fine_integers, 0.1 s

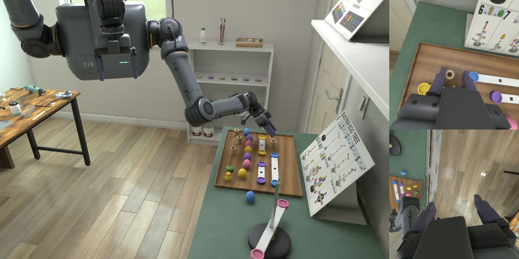R 316 55 522, 0 0 -100, 0 -100 0, 94. L 64 737 101, 26 59 -77, 92 -40 0, 41. Base. Camera 1252 144 816, -87 14 -48, 17 99 -1
31565,5535,52226,-31413,-9,-1,9400,6362,73687,10100,-22117,-14535,-8066,4086,0,0,0

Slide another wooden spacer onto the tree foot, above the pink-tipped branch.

31565,5535,52229,-31418,-6,0,9400,5679,73727,9991,-21910,-14770,-7982,4086,4,-3,1
